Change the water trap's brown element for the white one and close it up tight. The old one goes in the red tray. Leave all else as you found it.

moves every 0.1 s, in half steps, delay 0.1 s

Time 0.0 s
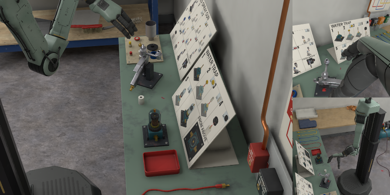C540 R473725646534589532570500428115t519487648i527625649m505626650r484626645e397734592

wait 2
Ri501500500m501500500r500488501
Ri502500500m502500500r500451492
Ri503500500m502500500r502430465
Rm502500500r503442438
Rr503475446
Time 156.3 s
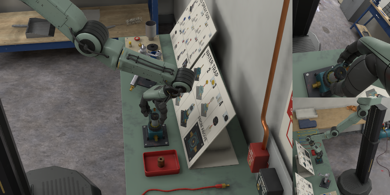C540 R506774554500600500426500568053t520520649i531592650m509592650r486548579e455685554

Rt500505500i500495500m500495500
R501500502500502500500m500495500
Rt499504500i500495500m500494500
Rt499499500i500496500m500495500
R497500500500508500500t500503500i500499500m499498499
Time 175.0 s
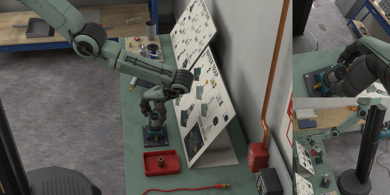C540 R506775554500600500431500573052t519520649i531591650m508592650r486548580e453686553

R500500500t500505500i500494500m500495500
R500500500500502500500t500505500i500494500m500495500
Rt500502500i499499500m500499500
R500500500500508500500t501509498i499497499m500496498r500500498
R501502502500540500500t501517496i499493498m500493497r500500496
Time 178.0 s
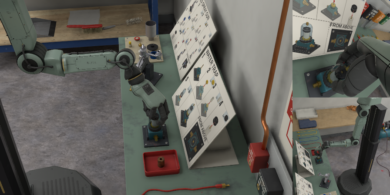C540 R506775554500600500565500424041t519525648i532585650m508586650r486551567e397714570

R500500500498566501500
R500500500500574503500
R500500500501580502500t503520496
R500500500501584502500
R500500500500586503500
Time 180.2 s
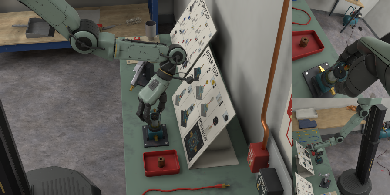C540 R505776554499600500420499440040t509526647i532586650m508583649r486551567e445694573

Rt502499500m500502500
Rt502499500i500502500m500502500
R500490500497492497500t503495500i500505500m500506500r500499501
R500474500493484492500t507491501i499508500m500509500r500498506
R497464503491476489500t508492501i499507500m500508500
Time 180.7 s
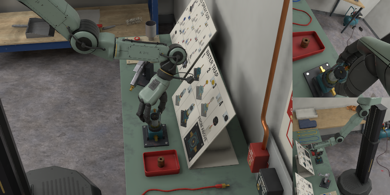C540 R506774554501600498423500437049t511522648i532590650m508589650r486551568e441697574

R495458504490470488500t506496501m500505500r500499507
R494456502487466488500r500499507
R491456502488464486500
R483458502490466485500t501501500r500500503
R473458502490466485500
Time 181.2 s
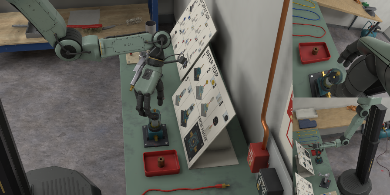C540 R505762554515598491445501417060t518516649i531596650m508596650r486548578e422707576

R469460503491464484500r500500501
R463462503491462481500
R456466504492460478500
R454470502493456477500
R460482500496454477500
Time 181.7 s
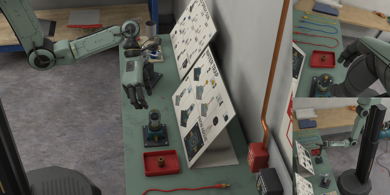C540 R496751555535593493478501403060t519516649i531596650m508596650r486548580e392714572

R467494499497458479500
R482498500498474486500
hold
hold
hold
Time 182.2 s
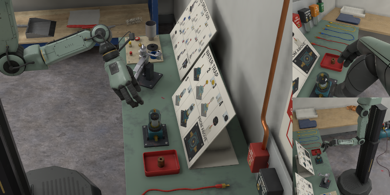C540 R491749556547588501502500400060t519516649i531596650m508596650r486548580e376714568

hold
hold
hold
hold
R500500500
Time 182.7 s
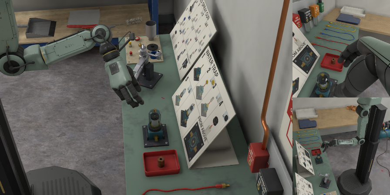C540 R491749556547588501502500400060t519516649i531596650m508596650r486548580e376714568

hold
hold
hold
hold
hold
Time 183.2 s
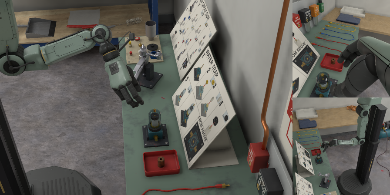C540 R490749556547588501502500400060t519516649i531596650m508596650r486548580e376714568

hold
hold
hold
hold
hold
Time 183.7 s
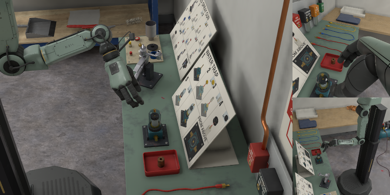C540 R490749556547588501502500400060t519516649i531596650m508596650r486548580e376714568

hold
hold
hold
hold
hold
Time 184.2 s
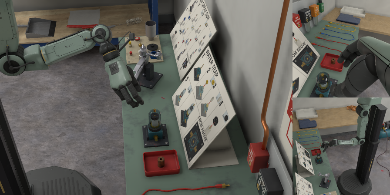C540 R491749556547588501502500400060t519516649i531596650m508596650r486548580e376714568

done
